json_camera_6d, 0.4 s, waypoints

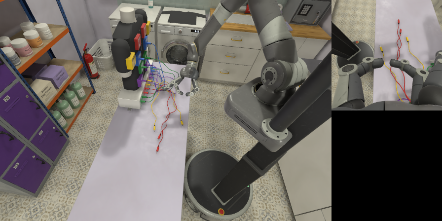R 114 -95 1031, -22 97 14, -97 -23 5, 14, tips 0 -20 158, 30 124 157, 0 17 160, -30 125 157. Base. Camera 887, 3 -64 -76
{"arm": {"position": [0.114, -0.095, 1.031], "rotation": [-0.083, 0.122, -0.989, -0.972, -0.230, 0.053], "gripper": 0.014, "thumb": [0.000, -0.020, 0.158], "index": [0.030, 0.124, 0.157], "middle": [0.000, 0.017, 0.160], "ring": [-0.030, 0.125, 0.157]}, "base": [0.000, 0.000, 0.000]}

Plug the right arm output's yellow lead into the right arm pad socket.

{"arm": {"position": [0.098, 0.043, 1.081], "rotation": [0.271, 0.192, -0.943, -0.962, 0.042, -0.268], "gripper": 0.014, "thumb": [0.000, -0.020, 0.158], "index": [0.030, 0.125, 0.156], "middle": [0.000, 0.018, 0.160], "ring": [-0.030, 0.124, 0.158]}, "base": [0.000, 0.000, 0.000]}
